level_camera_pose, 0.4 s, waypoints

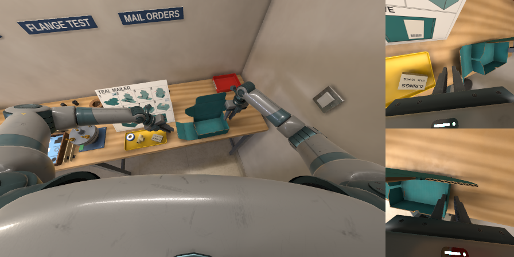R 238 748 463, -12 99 -3, 97 12 21, 27. L -147 766 379, 50 86 9, 84 -51 19, 16. Base. Head 1 63. Camera 832, 0 89 46, 100 0 0
R560687366488599497597512521027 L463692345550586509584449519016 B500500500 E500500

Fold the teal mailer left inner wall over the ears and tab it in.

R560688366488599498597512520027 L472702347550586510584449518016
